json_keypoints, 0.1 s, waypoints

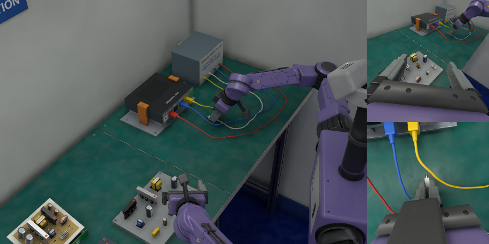R 492 -412 868, 43 -13 -89, -29 -96 0, 11. L 509 80 1020, 32 -87 -39, -95 -30 -11, 94. Base. Camera 293 967 2084, 17 -73 -67, -98 -21 -2
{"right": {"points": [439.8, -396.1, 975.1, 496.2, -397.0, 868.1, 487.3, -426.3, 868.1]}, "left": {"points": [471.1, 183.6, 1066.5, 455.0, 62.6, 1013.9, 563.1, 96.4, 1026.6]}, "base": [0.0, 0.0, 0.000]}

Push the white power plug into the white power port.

{"right": {"points": [438.8, -395.0, 985.6, 493.5, -401.5, 878.5, 487.5, -420.6, 878.5]}, "left": {"points": [471.1, 183.5, 1066.5, 455.0, 62.5, 1013.9, 563.2, 96.3, 1026.6]}, "base": [-0.2, 0.0, 0.000]}
